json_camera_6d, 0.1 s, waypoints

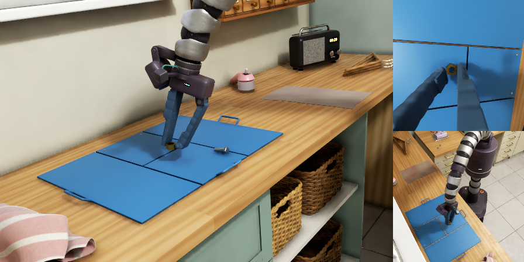R -69 25 1037, -24 91 32, -86 -36 36, 25. Camera 418, -10 -94 -34
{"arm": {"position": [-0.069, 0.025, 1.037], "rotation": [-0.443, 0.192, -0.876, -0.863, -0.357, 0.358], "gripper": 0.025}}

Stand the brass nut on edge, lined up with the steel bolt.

{"arm": {"position": [-0.059, 0.020, 1.041], "rotation": [-0.281, 0.192, -0.940, -0.907, -0.373, 0.195], "gripper": 0.019}}
